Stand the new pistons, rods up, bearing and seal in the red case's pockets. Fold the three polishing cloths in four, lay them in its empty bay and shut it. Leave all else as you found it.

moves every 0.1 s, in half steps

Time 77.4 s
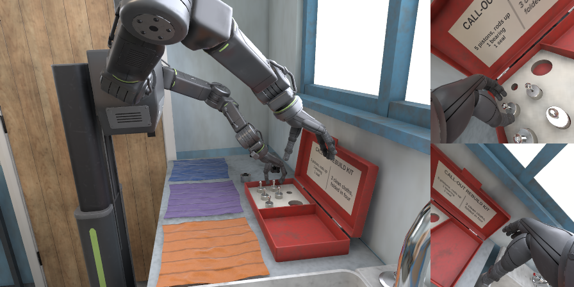C516 R554557412500600500600500510080t513490603i518589604m503590605r489590602l476588586e483478362 L553611500500600500400500490035t512485605i520437606m506437605r492466555l482467550e502536562

L487446519500508500500t500507500i500493500m500492500
L476460535500518500500t500511500i500489500m500489500
L463476556500528500500
L452488573500534500500
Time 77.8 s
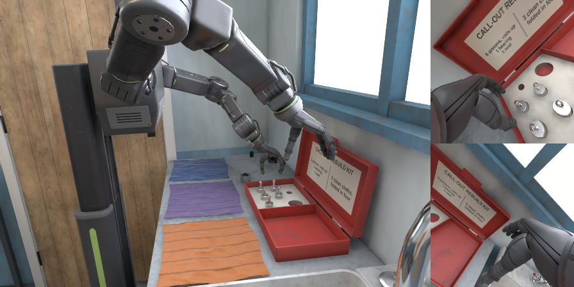C516 R554557412500600500600500510080t513490603i518589604m503590605r489590602l476588586e482479362 L550603504501600500400501499054t512494605i520427606m506427605r492466555l482467550e500531570

L446494581500538500500e438466587
L442496585500540500500e432460586
L442496585498542502500
L442498585498542502500
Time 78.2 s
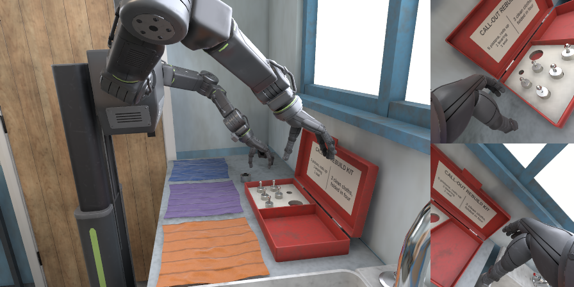C516 R554557412500600500600500510080t513490603i518589604m503590605r489590602l476588586e482479362 L541602519501600500403501522058t512496605i520426606m506426605r492466555l482467550e489525585

L442498585500540502500
L446500581500538500500
L455506566500532500500
L467518550500524500500
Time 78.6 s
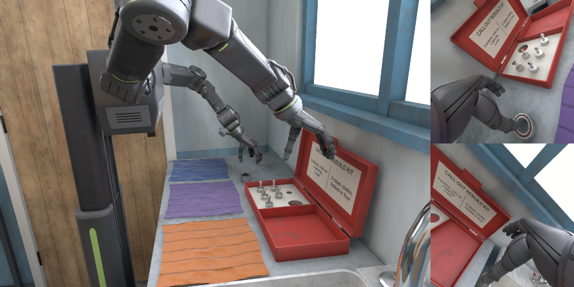C516 R554556412500600500600500510080t513490603i518589604m503590605r489590602l476588586e483479362 L532602532501600500410501544058t512496605i520426606m506426605r492466555l482467550e475519596

L480532531500514500500
L487544517
L494544506
L496534500
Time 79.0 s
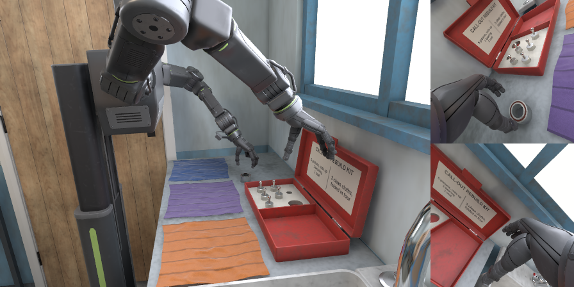C516 R554557412500600500600500510080t513490603i518589604m503590605r489590602l476588586e483478362 L530609536500600500413500549058t512496605i520426606m506426605r492466555l482467550e473521597

L498520500
hold
L498502500500500500500
hold
hold
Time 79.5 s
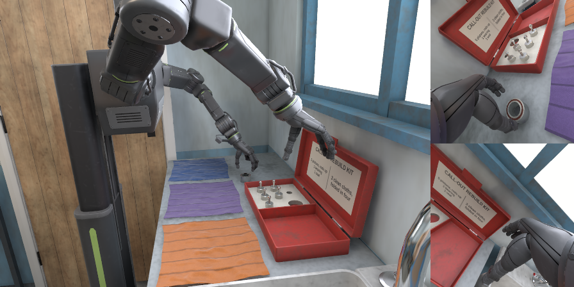C516 R554556412500600500600500510080t513490603i518589604m503590605r489590602l476588586e483478362 L530612536500600500413500549058t512496605i520426606m506426605r492466555l482467550e473523596

hold
hold
L498506500
L498514500
L498522500
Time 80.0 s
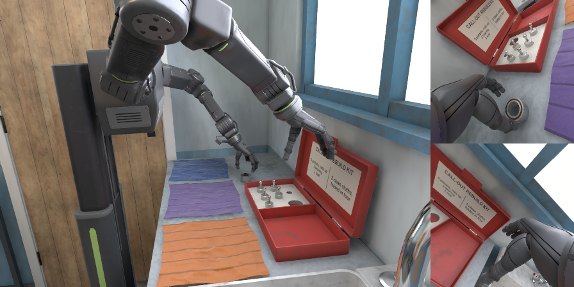C516 R554556412500600500600500510080t513490603i518589604m503590605r489590602l476588586e483478362 L530613536500600500413500549058t512496605i520426606m506426605r492466555l482467550e473524596

L498526498
L498528498
L498530498
L498526498
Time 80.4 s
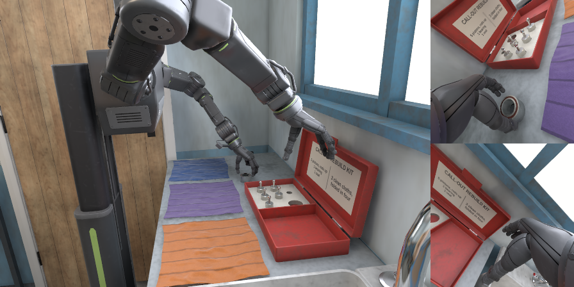C516 R554556412500600500600500510080t513490603i518589604m503590605r489590602l476588586e483478362 L530618536500600500413500549058t512496605i520426606m506426605r492466555l482467550e474527595

L498522500
hold
hold
L498500500500500500500
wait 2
Li500501500m500503500
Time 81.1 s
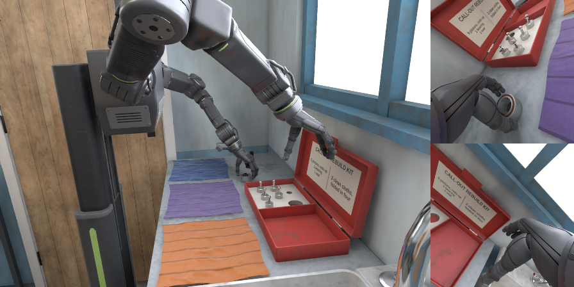C516 R554556412500600500600500510080t513490603i518589604m503590605r489590602l476588586e483478362 L530620536500600500413500549058t512496605i520426606m506426605r492466555l482467550e474529594

Lt500497500i500504500m500505500
Lm500505500
Li500504500m500505500
Lt500497500i500504500m500505500
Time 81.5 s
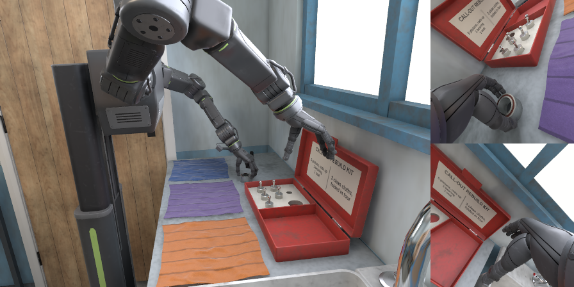C516 R554556412500600500600500510080t513490603i518589604m503590605r489590602l476588586e483478362 L530620536500600500413500549049t512493605i520430606m506432605r492466555l482467550e474529594

Li500504500m500505500
Lt500498500i500505500m500505500
Lt500497500i500505500m500499500
Lt500502500i500505500m500499500
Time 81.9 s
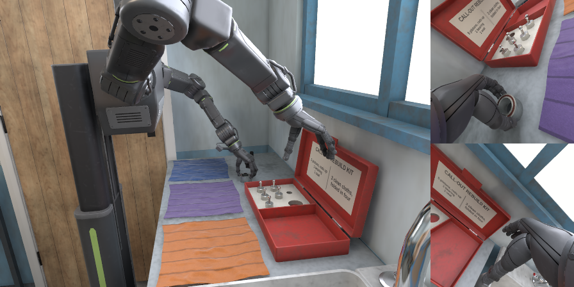C516 R554556412500600500600500510080t513490603i518589604m503590605r489590602l476588586e483478362 L530620536500600500413500549045t513492605i520435606m506434606r492466555l482467550e474529594

Lt500498499i500502499m500503499
Lt501488499i499506499m499508498r500500498l500500499
Lt502477497i499510498m499512497l500500498
Lt502475496i499511498m500511497r500500497
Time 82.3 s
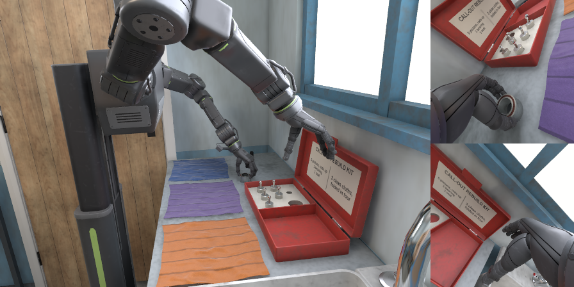C516 R554556412500600500600500510080t513490603i518589604m503590605r489590602l476588586e483478362 L530620536500600500413500549042t513491605i520436605m505437605r492466554l482467548e474529594

Lt502474495i499513497m500513496l501500498
Lt501475495r500500498l501499498
Lr500500498
Lr500500498l500500498
hold
Lr500500498l500500498
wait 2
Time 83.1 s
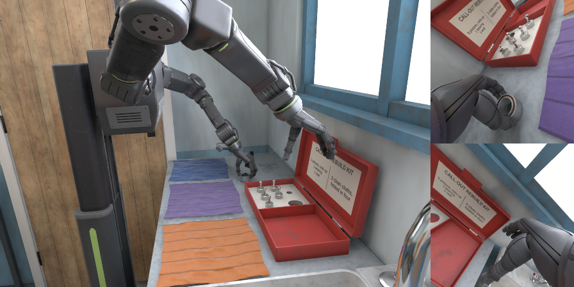C516 R554556412500600500600500510080t513490603i518589604m503590605r489590602l476588586e483478362 L530620536500600500413500549041t513491605i520437605m505437605r492466549l482467544e474529594

L498488500r499499498l500499499e508486500
L498476500e506476504
L498458500e502466508
L498446500e499462510
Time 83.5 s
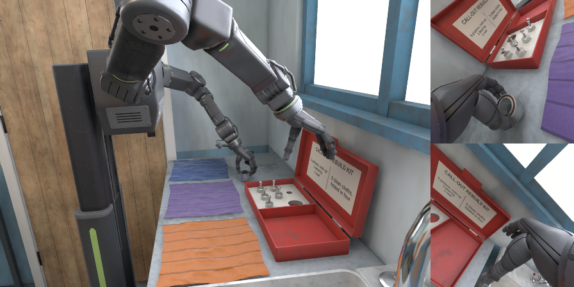C516 R554557412500600500600500510080t513490603i518589604m503590605r489590602l476588586e483478362 L530616536500600500413500549041t513491605i520437605m505437605r491465547l482466543e475526595

L498434500e495456512
L498430498e491458513
L502428494e493458510
L505432486e502462504
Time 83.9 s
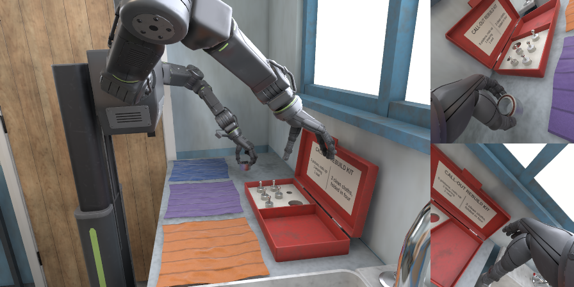C516 R554556412500600500600500510080t513490603i518589604m503590605r489590602l476588586e483478362 L530604536500600500413500549041t513491605i520437605m505437605r491465547l482466543e473519597

L518448465
L531468442
L544484422
L551492409
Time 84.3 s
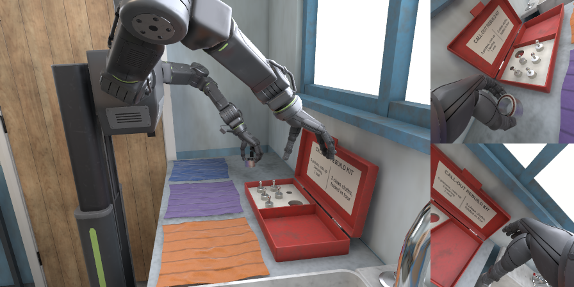C516 R554556412500600500600500510080t513490603i518589604m503590605r489590602l476588586e483478362 L536599526500600500413500549041t513491605i520437605m505437605r491465547l482466543e480516594

L555496403
L555498401e586512425
L555498401
L555498401
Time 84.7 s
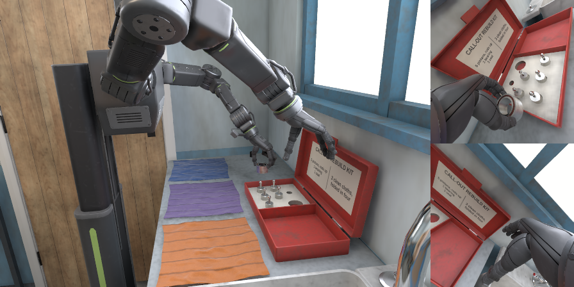C516 R554557412500600500600500510080t513490603i518589604m503590605r489590602l476588586e482479362 L545600509499600500413499549041t513491605i520437605m505437605r491465547l482466543e494519582

L555496401
L555496401
L555496403e557508407
L555496403e553506401
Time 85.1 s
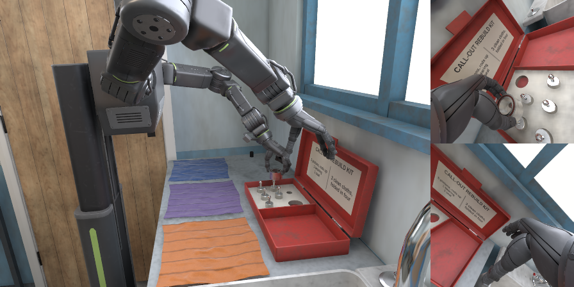C516 R554557412500600500600500510080t513490603i518589604m503590605r489590602l476588586e482479362 L555600492499600500413499549041t513491605i520437605m505437605r491465547l482466543e505521567

L553496405e547506399
L549498409e539506402
L542504422e528510414
L535512438
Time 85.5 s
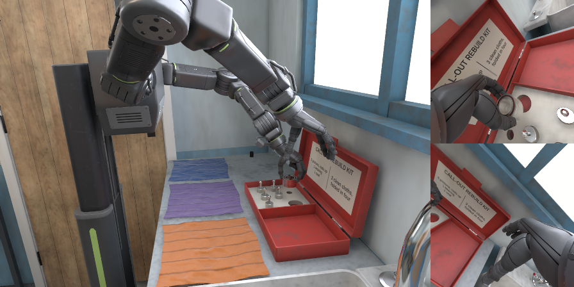C516 R554557412500600500600500510080t513490603i518589604m503590605r489590602l476588586e482479362 L563600477499600500413499549041t513491605i520437605m505437605r491465547l482466543e512522550

L522528461
L513542481
L504550494
L500552500
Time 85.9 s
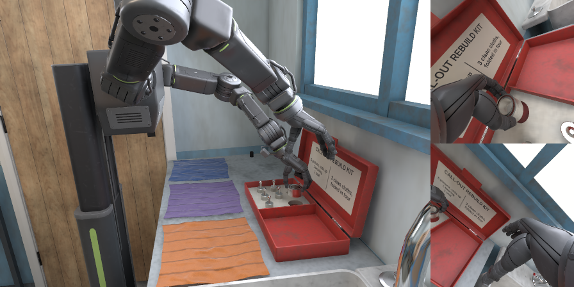C516 R554557412500600500600500510080t513490603i518589604m503590605r489590602l476588586e482478362 L566607473500600500413500549041t513491605i520437605m505437605r491465547l482466543e512527543

L498544502
L496534502
L496518502
hold
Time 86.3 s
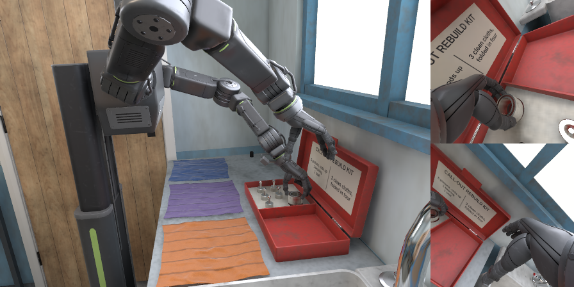C516 R554557412500600500600500510080t513490603i518589604m503590605r489590602l476588586e482479362 L566613473500600500413500549041t513491605i520437605m505437605r491465547l482466543e511532541

hold
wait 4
L500500500
L502504498
L502506498
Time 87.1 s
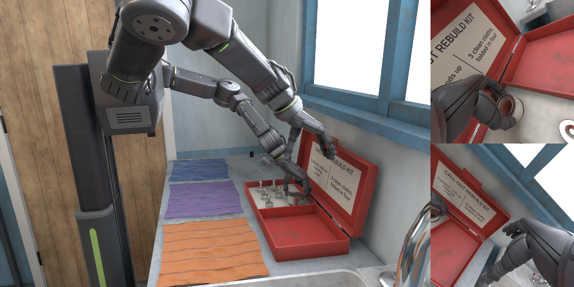C516 R554557412500600500600500510080t513490603i518589604m503590605r489590602l476588586e482479362 L566613472500600500413500549041t513491605i520437605m505437605r491465547l482466543e511532540

L502508500
hold
hold
hold
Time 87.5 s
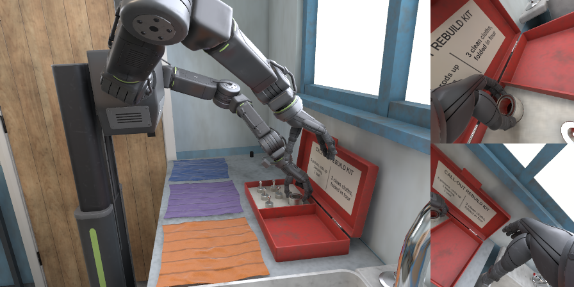C516 R554557412500600500600500510080t513490603i518589604m503590605r489590602l476588586e482479362 L567615472500600500413500549041t513491605i520437605m505437605r491465547l482466543e511533539

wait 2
L496500502
L496502502
L496506502
L496508502
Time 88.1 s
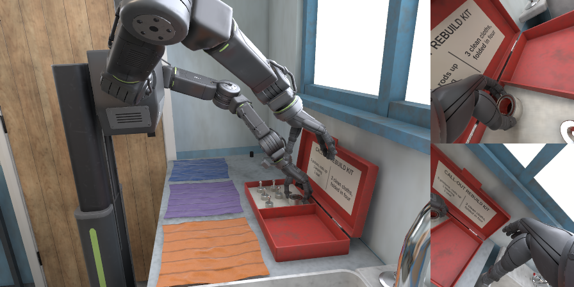C516 R554557412500600500600500510080t513490603i518589604m503590605r489590602l476588586e482479362 L567616472500600500413500549041t513491605i520437605m505437605r491465547l482466543e511534539

L496508502
L496508502
L498508502
L498508502
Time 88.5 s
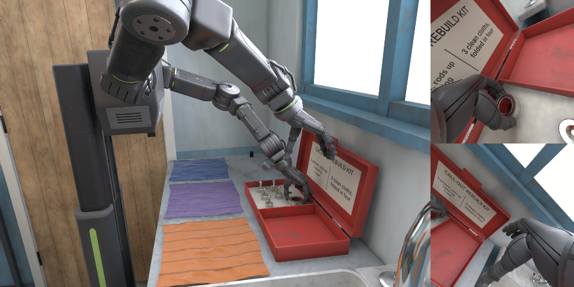C516 R554557412500600500600500510080t513490603i518589604m503590605r489590602l476588586e482479362 L567618472500600500413500549041t513491605i520437605m505437605r491465547l482466543e511535538

hold
L496502502
hold
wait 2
Lt500481497i499510498m500510497r500499500l500499500
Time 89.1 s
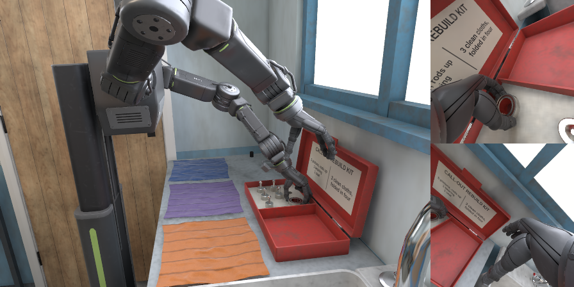C516 R554557412500600500600500510080t513490603i518589604m503590605r489590602l476588586e482479362 L567619472500600500413500549041t513491605i520437605m505437605r491465547l482466543e510536538

Lt500493500i499503500m500503500l500499500
Lt500501500i500499500m500499500r500501500l500501500
Lt500501500i500499500m500499500r500501500l500501500
Lt500501500i500498500m500498500
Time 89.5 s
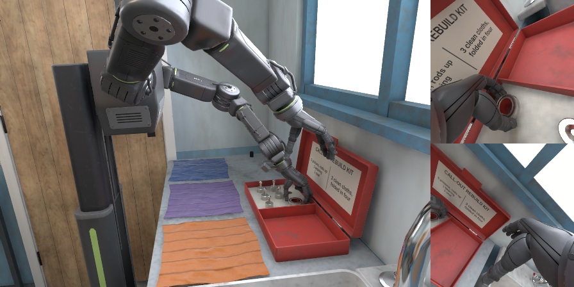C516 R554557412500600500600500510080t513490603i518589604m503590605r489590602l476588586e482479362 L567619472500600500413500549046t512494605i520434605m505435605r492466548l482466543e510536538

Lt500502500i500498500m500498500
Lt500504500i500494500m500494500r500500501l501500501
Lt500502500m500494500r500501502l500500501
Lt500499500r500500505l501501504
Lr500500504l500501503
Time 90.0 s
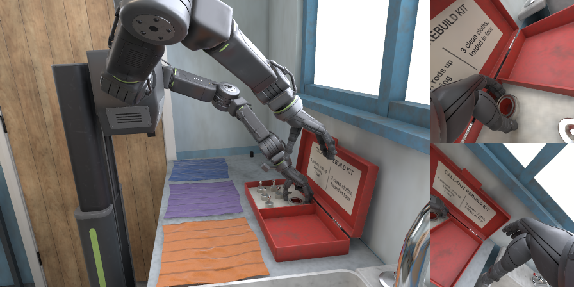C516 R554557412500600500600500510080t513490603i518589604m503590605r489590602l476588586e482479362 L566619472500600500413500549053t512495605i520429605m505429605r492466551l482467546e510536538

Lt500498500r500500502
Lr500500502l500500501
Lt500499500m500498500l500500501
Lr500500502l500500501
Lr500500502l500500501
Ll501500501
Ll501500501
Ll500500501
L498494500l500500501
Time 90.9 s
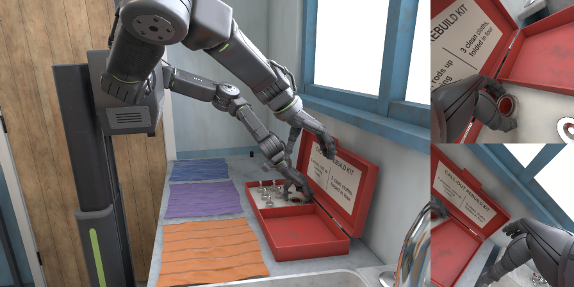C516 R554557412500600500600500510080t513490603i518589604m503590605r489590602l476588586e482479362 L566619472500600500413500549052t513494605i520429605m505428605r492466555l482467549e510536538

L498484500e506484498
L496468502
L496452502
L494440504m500501500
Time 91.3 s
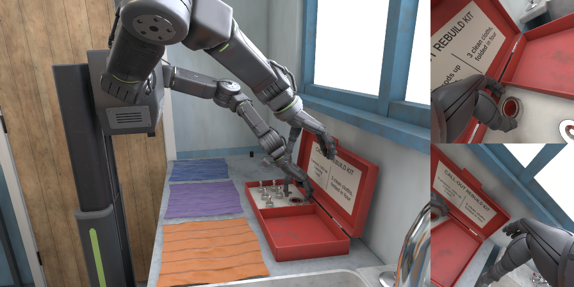C516 R554557412500600500600500510080t513490603i518589604m503590605r489590602l476588586e482478362 L566613472500600500413500549053t513494605i520429605m505427605r492466555l482467550e511532539

L494432504
L491436518500498500500t500495500i500505500m500505500
L486448539500494500500t500489500m500510500
L479464565500490500500i500505500m500505500e489472565
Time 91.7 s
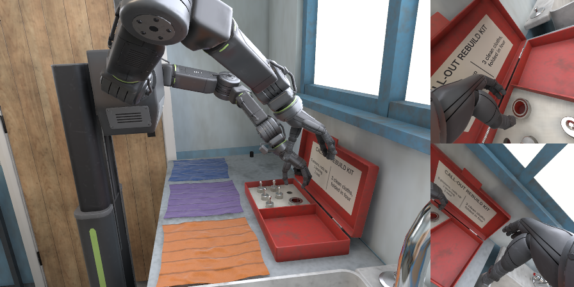C516 R554557412500600500600500510080t513490603i518589604m503590605r489590602l476588586e482478362 L565603476500600500412500548040t513487605i520433605m505435605r492466555l482467550e512526545

L473478590500486498500t500496500i500505500m500505500e480480579
L467488606500484498500i500502500m500502500e469486592
L466492614498482498500t501492499i499505500m500506499r500500499l500500499e461490594
L466492616498482500500t500498500i500501500m500501500r500499500l500500501
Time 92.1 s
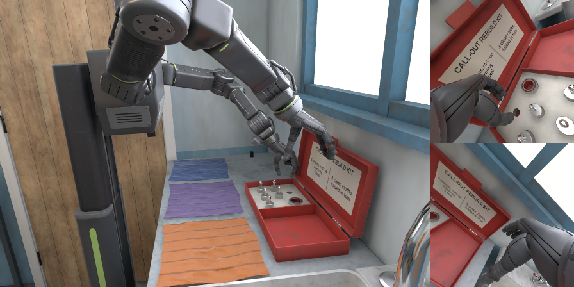C516 R554556412500600500600500510080t513490603i518589604m503590605r489590602l476588586e482478362 L561601494502600499408502539029t513481604i520438605m505439605r492466555l482467549e507523561

L466492616500482500500t500490498i500506499m500505499r500500499l500500499
L466494616500482500500t499503500i501500500m500499500r500500501l500500501
L464494616500482498500t500504500i500499500
L466494616500482498500e436490577
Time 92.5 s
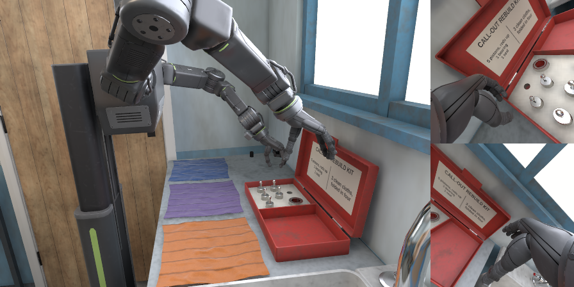C516 R554557412500600500600500510080t513490603i518589604m503590605r489590602l476588586e482478362 L555600513503600499404503529030t513482604i520439605m505439605r492466556l482467550e498522576

L468494618500480498500e436488569
L472496618500480498500e435484563
L478498619500480500500
L484500619500482500500
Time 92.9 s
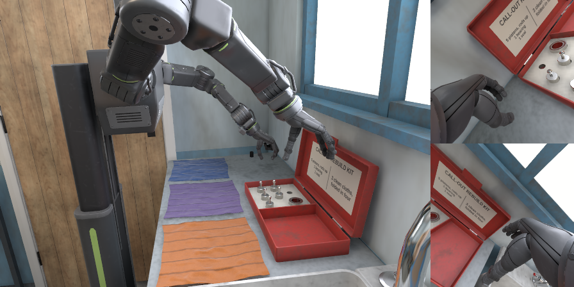C516 R554556412500600500600500510080t513490603i518589604m503590605r489590602l476588586e483478362 L551599534504600499402504518032t513483604i520438605m505439605r492466556l482467550e486520588

L486502619500482500500
L488502619502480498500
L488502619502480498500
L488500619500480498500e447488529
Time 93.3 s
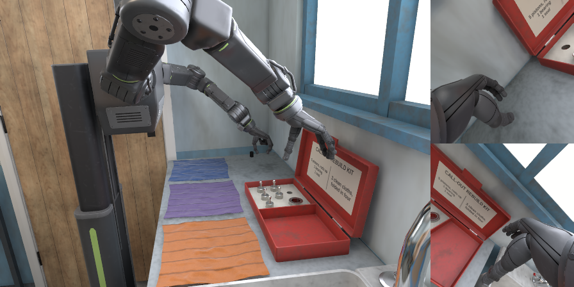C516 R554556412500600500600500510080t513490603i518589604m503590605r489590602l476588586e483478362 L550600554505600500400505506032t513483604i520438605m505439605r492466556l482467550e475518596

L488500619500480498500e453484524
L488500619500480498500
L488502619502480500500
L488502619502482500500
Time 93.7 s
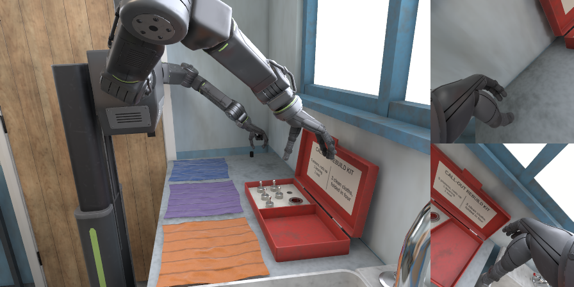C516 R554556412500600500600500510080t513490603i518589604m503590605r489590602l476588586e483479362 L549600574505600500400505495032t513483604i520438605m505439605r492466556l482467550e467516600

L488502619500482498500
L488500619500480498500
L488500619500480498500
L488500617502480498500
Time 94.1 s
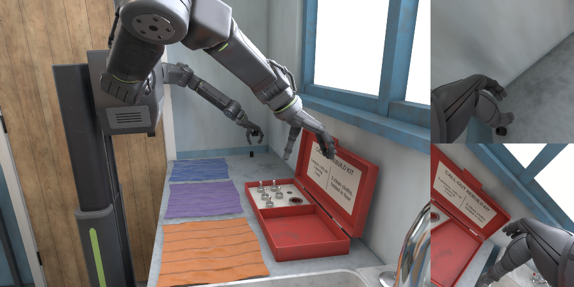C516 R554556412500600500600500510080t513490603i518589604m503590605r489590602l476588586e483479362 L547601595506600500402506483032t513483604i520438605m505439605r492466556l482467550e461515602

L490500611502482498500
L491506597502484498500
L492518579502486500500
L495532554
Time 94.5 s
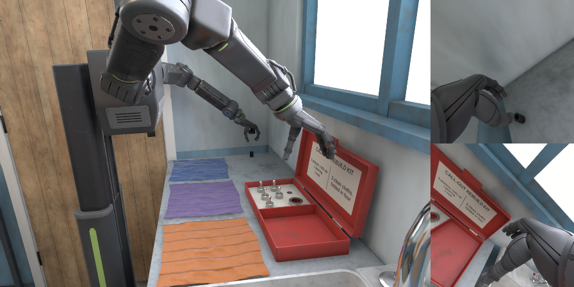C516 R554556413500600500600500510080t513490603i518589604m503590605r489590602l476588586e483479362 L546602610507600501403507475032t513483604i520438605m505439605r492466556l482467550e460516603

L497544528
L499548510
L498540502
L498528500
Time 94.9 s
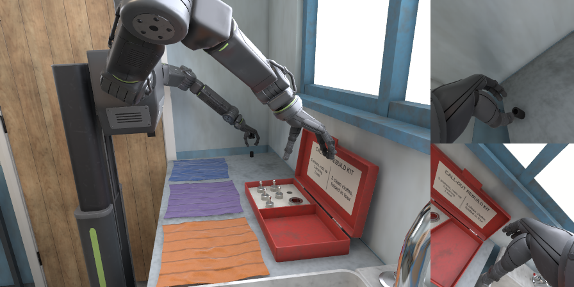C516 R554556413500600500600500510080t513490603i518589604m503590605r489590602l476588586e483478362 L546610614506600502404506474032t513483604i520438605m505439605r492466556l482467550e464519601

L498514500500500498500
L498504498
hold
hold
hold
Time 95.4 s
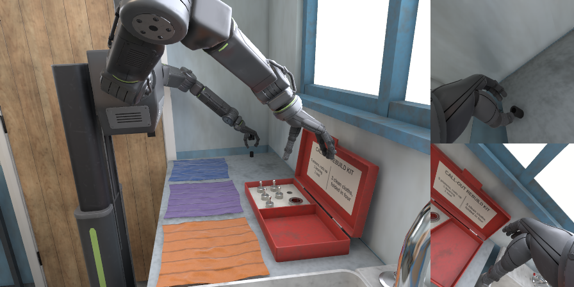C516 R554556412500600500600500510080t513490603i518589604m503590605r489590602l476588586e483479362 L546612614507600502404507474032t513483604i520438605m505439605r492466556l482467550e464521601

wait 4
L498498496
hold
hold
L498498498
hold
hold
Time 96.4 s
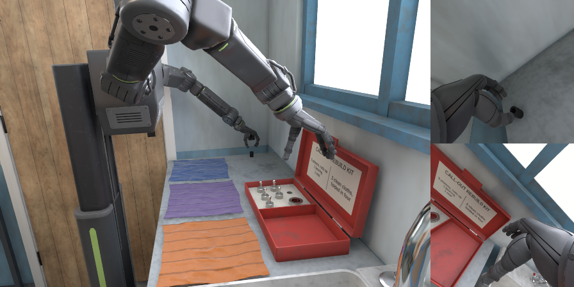C516 R554556412500600500600500510080t513490603i518589604m503590605r489590602l476588586e483478362 L546612613507600502404507474032t513483604i520438605m505439605r492466556l482467550e464521601

L498506500
L498514500
L498522500500498500500
L498526502
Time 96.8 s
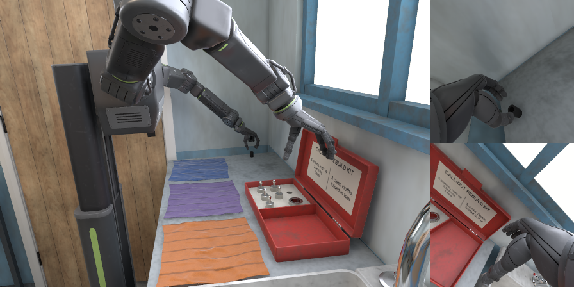C516 R554556412500600500600500510080t513490603i518589604m503590605r489590602l476588586e483478362 L546614614507600502404507473032t513483604i520438605m505439605r492466556l482467550e465522600

L498528500
L498526500
L498524498
L498520500
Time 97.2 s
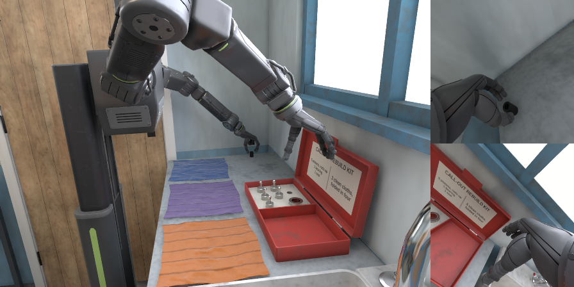C516 R554556413500600500600500510080t513490603i518589604m503590605r489590602l476588586e483478362 L546619614507600502404507473032t513483604i520438605m505439605r492466556l482467550e466526599

L498512498
hold
hold
hold
Lt500497500i500502500m500502500
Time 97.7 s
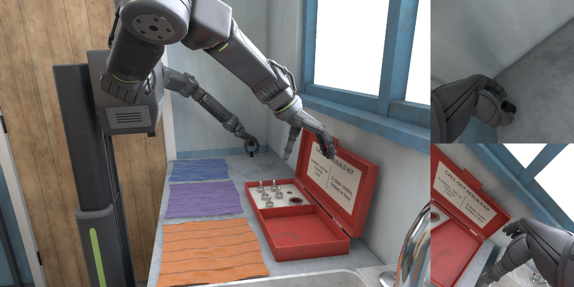C516 R554556412500600500600500510080t513490603i518589604m503590605r489590602l476588586e483479362 L546620614507600502404507473032t513483604i520438605m505439605r492466556l482467550e466527598

Lt500495500i500504500m500504500
Li500504500m500504500
Lt500496500i500504500m500504500
Lt500497500i500504500m500504500
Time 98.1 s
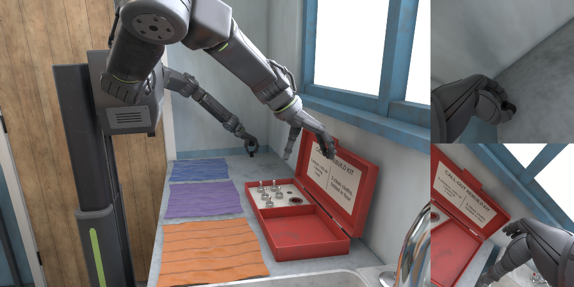C516 R554556412500600500600500510080t513490603i518589604m503590605r489590602l476588586e483478362 L546620614507600502404507473021t513478604i520443605m505444605r492466556l482467550e466527598

Lt500497500i500504500m500504500
Lt500497500i500505500m500504500
Lt500497500i500505500m500504500
Lt500501500i500505500m500499500
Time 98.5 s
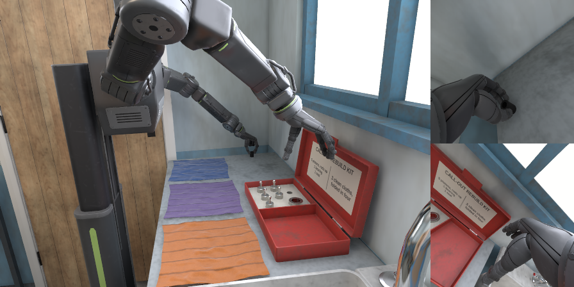C516 R554556412500600500600500510080t513490603i518589604m503590605r489590602l476588586e483478362 L546620614507600502404507473015t513476605i520449605m505447605r492466556l482467550e466527598

Lm500499500
Lt500494499i500501499m500503499r500500499l501500499
Lt501488497i499502498m500506498r500500497l501500498
Lt501492498i499501499m500503499
